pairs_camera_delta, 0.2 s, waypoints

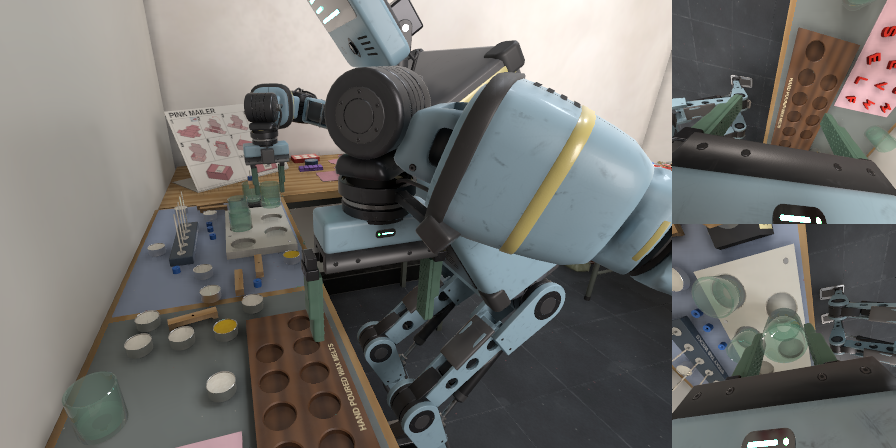R -177 -94 992, 2 92 39, 96 -13 25, 55. L 39 97 392, 2 92 40, -96 12 -24, 110. Base. Camera 408, -2 -92 -40

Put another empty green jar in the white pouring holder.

R: position x=-4 y=+10 z=+18 rotation rx=+0.2 ry=+0.0 rz=+0.1 grip=-10 | L: position x=+0 y=+0 z=+0
